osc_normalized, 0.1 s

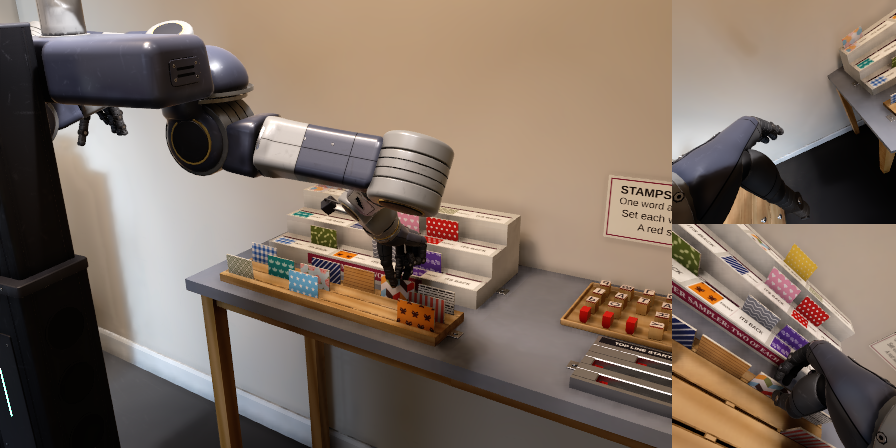R 434 -337 65, 6 -1 -100, 99 -14 6, 12, tips 15 33 124, 23 60 126, 7 61 125, -10 40 66, -22 39 59. L 372 349 320, 0 0 -100, -100 0 0, 96, tips 15 12 123, 21 -106 124, 4 -106 125, -13 -107 122, -28 -104 102. Base. Camera -626 -808 589, 82 47 -33, 48 -88 -5

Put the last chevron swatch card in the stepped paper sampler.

[0.001, 0.002, -0.005, 0.000, 0.000, 0.000, 0.74, 0.000, 0.000, 0.000, 0.000, 0.000, 0.000, 0.000, 0.000, 0.000, 0.000, 0.000, 0.000, 0.000, 0.000, 0.000, 0.000, 0.000, 0.000, 0.000, 0.000, 0.000, -1.00, 0.000, 0.000, 0.000, 0.000, 0.000, 0.000, 0.000, 0.000, 0.000, 0.000, 0.000, 0.000, 0.000, 0.000, 0.000, 0.000, 0.000, 0.000]
